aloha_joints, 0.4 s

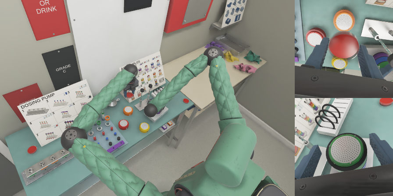R joints 121 29 -135 128 -110 106 157, 650 -251 140, 37 -78 -51, -90 -43 0, 88. L joints 92 19 -82 92 92 -99 68, 786 -78 213, 0 0 -100, -8 -100 0, 53. Torso joints 630. Base. Camera 130 460 1152, 44 -49 -75, -64 -76 12
[1.604, 0.332, -1.427, 1.600, 1.601, -1.720, 1.187, 0.48, 2.109, 0.505, -2.353, 2.239, -1.914, 1.858, 2.739, 0.80, 0.630, 0.000, 0.000, 0.000]

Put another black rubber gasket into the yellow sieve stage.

[1.605, 0.332, -1.426, 1.600, 1.602, -1.721, 1.188, 0.43, 2.204, 0.616, -2.261, 2.226, -1.767, 1.801, 2.620, 0.86, 0.629, 0.000, 0.000, 0.000]
